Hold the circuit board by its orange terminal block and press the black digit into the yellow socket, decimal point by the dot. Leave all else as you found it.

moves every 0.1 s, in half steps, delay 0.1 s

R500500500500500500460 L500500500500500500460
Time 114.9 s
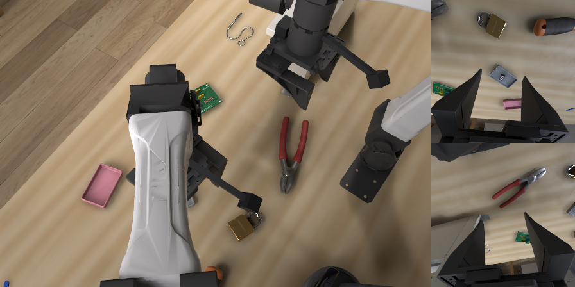C562 R546654358499600498440498420075 L495666311502600501438502422075

R486502505503482500460 L496498505499492496460
R464506515507452502460 L494492512499478488460
R439516519510420503477 L486486521500462480477
R416524519511392504500 L476476528501448474500
R402530517511376504500 L467470533502442470500
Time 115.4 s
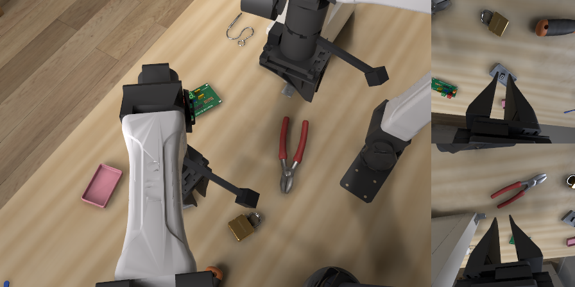C562 R542656358501600498461499408023 L493664313506600503447505416018

R400532514509370506500 L466468531502440466500
R400532508510366503500 L463464528502440463500
R401532503510364503500 L461460525502440460500
R402530497510362503500 L457456523503442458500
R401528490510362503500 L454452522503442458500
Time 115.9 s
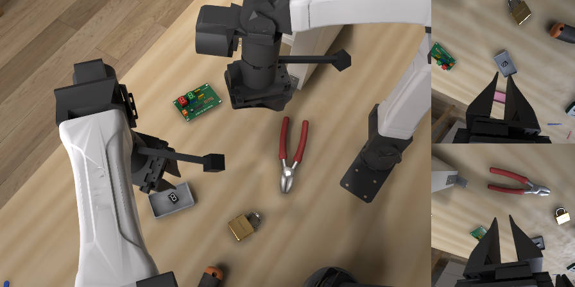C562 R529662356503600501526500404023 L484658317519598511477515404018

R399526484511362504500 L452452519503444455500
R395524475511364504500 L451452518503444455500
R389522464511362504500 L449456516502446453500
R383522456514362505500 L451460518502446453500
R375522445515362506500 L451468522502448453500
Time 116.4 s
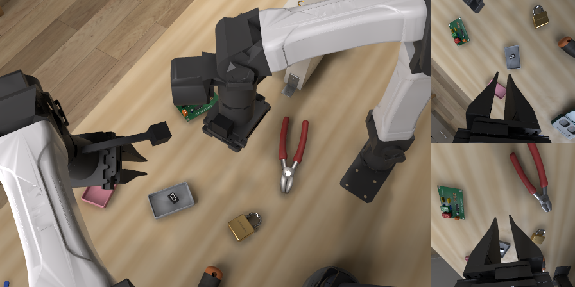C562 R514668349502600506590501455023 L471649320533591525516521404018

R369522434515362506500 L455478527499450456500
R362522419516362508500 L454490535498452458500
R357524403517362509500 L452502547499456463500
R364526392519366508500 L455512550499460466500
R374528388519374508500 L459520552498464468500
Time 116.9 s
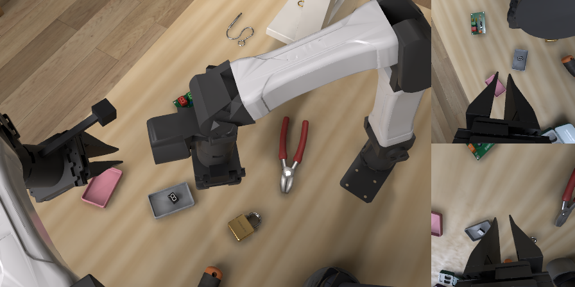C562 R495673335494599511595502530023 L462648324543583535544514411018

R394526398516394508500 L462522549499470476500
R418522416513420507500 L470520543499478483500
R441514442510446507500 L476514534501484489500
R459506466 L481506527
R468502482506480505500
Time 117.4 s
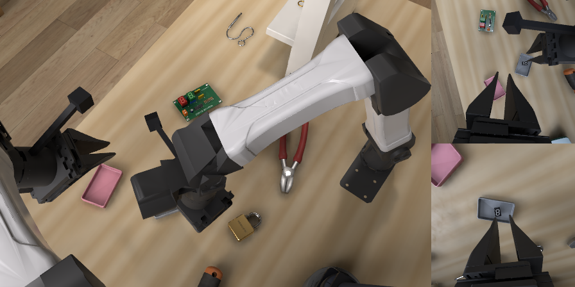C562 R484678321488599512572500569023 L459652329547580537555506417018

hold
hold
R480506493502500506500
R480514493500512507500
R479528496500518507500
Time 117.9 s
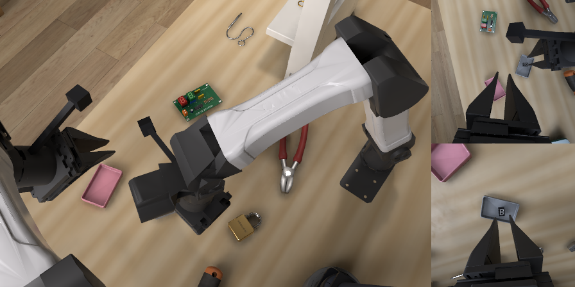C562 R483678320487598512570500571023 L459651329547580537556506417018

R482546499502522506500
R487552500504520505500
R494554502504514502500
R501546504504508499500
hold
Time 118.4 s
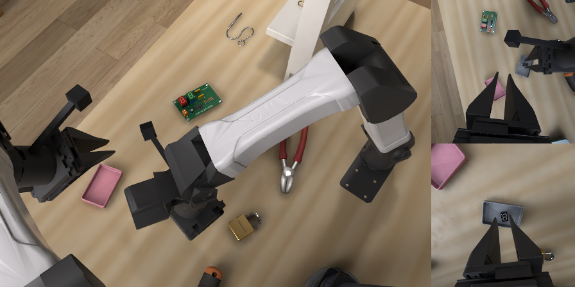C562 R481683320486598513577502564023 L459651329547580537556506417018

hold
R505526504
hold
R505526504
R508530504
R508536504506504498500
R510542503
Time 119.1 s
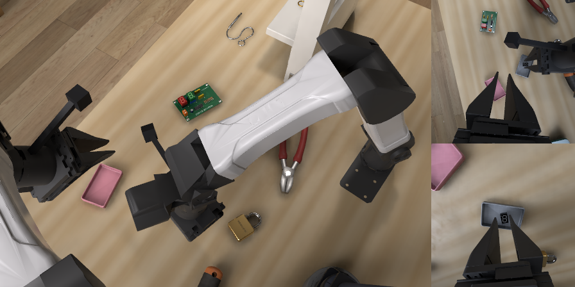C562 R482684320487598513576502565023 L459651329547580537556506417018

R508544501
R507542500
R506538501
hold
hold
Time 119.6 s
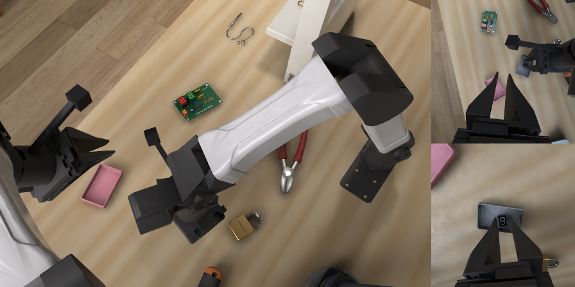C562 R482688320487598513577501564023 L459651329547580538556506417018

hold
R505524504506502498477
hold
hold
hold
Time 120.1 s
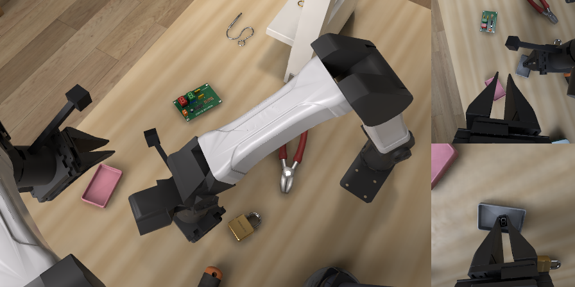C562 R482688320487598513577502564012 L459651329547580538556506417018

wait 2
R510472513499512498500 L492502516504496495500
R513428523492528499500 L497500520501496492500
R522410546486560501500 L505498529499494488500
R528402567478594504500 L509496538498494484500
R535410584476618508500 L508496544499492483500
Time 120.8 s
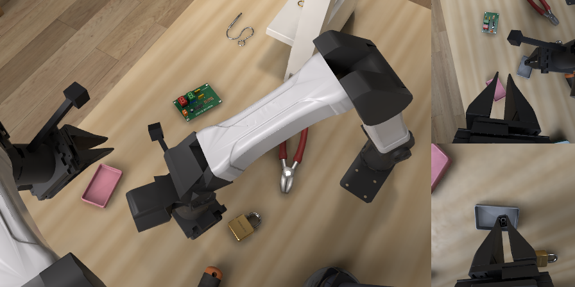C562 R483682324490599513586503550012 L458650331547579539557506418018

R547430595476632505500 L509498548501494482500
R557450590477636500500 L509502554503494485500
R562466581479638496500 L505504556506492488500
R562486574482638493500 L507508558506492488500
R559502571484640489500 L509514558507492490500
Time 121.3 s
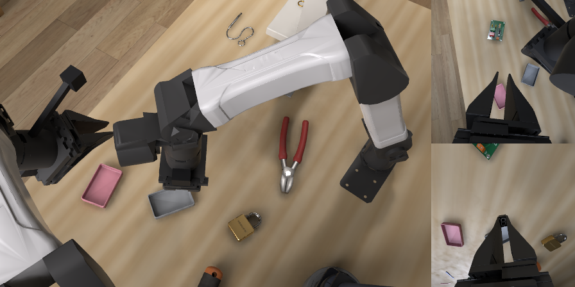C562 R490676342497600508598505479012 L459650338550576541560504420018

R557512567487640487500 L512526561507494490500
R551514564487640487500 L517540558503494488500
R542518558488640484500 L525548559
R537518552488640484500 L531554560
R528514549491638484500 L535562562498498497500
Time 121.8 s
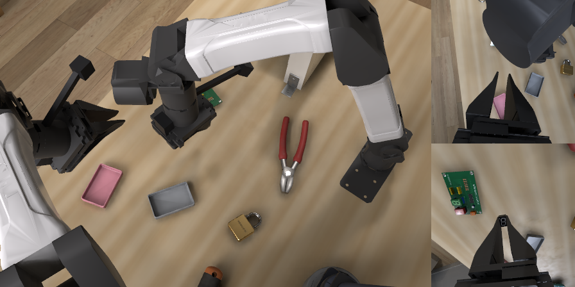C562 R499677357505600502554499416012 L463654346552574544562503421018

R524512547492638483500 L537572562495498504500
R515510546492638483500 L542570568496500508500
R508506544493638480500 L547566575497500512500
R501504544493640480500 L555570579497500515500
R494500542494638479500 L560574582495502516500
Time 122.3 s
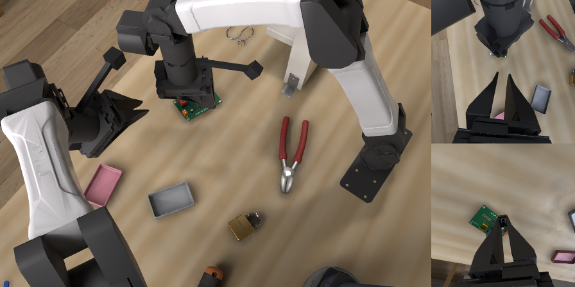C562 R501679370509599493480495402012 L473661356552575541559504420018

R489498539494630479500 L562572581496502518500
R486496534494618479500 L558566576498502517500
R482496526494598482500 L549560563497500515500
R486498518493578485500 L537552552497500512500
R491500512493558488500 L524542542
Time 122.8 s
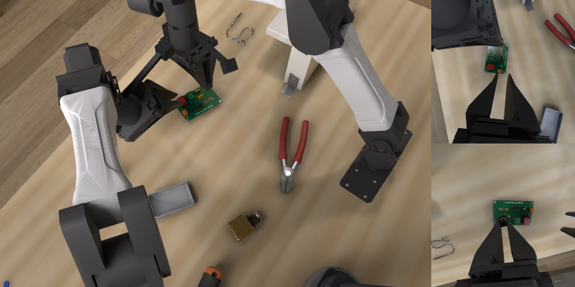C562 R498678379509599487425498434012 L486670366548579537555506417018

R495502506493540490500 L514536532499498508500
R497504502
hold
hold
hold
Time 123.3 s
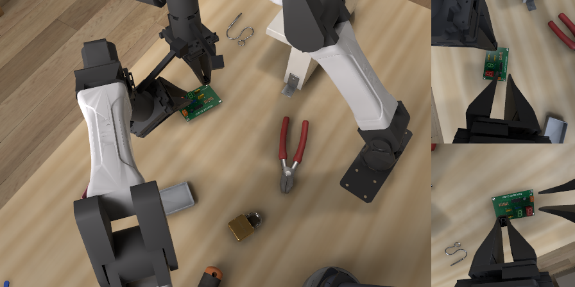C562 R498677380510598485416500445012 L489672368547580536555506416018

L491538512497494502500
L486558508494492499500
L482572509493490498500
L478588507489490496500
L481594505488490494500
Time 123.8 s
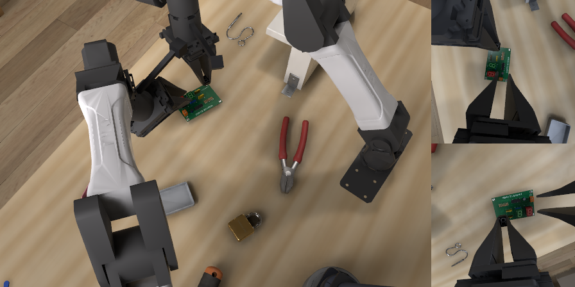C562 R498677380510598485416500445012 L488675369547580537556505418018

L482592503490490493500
L484582499
L489570499
hold
L494544502498496497500
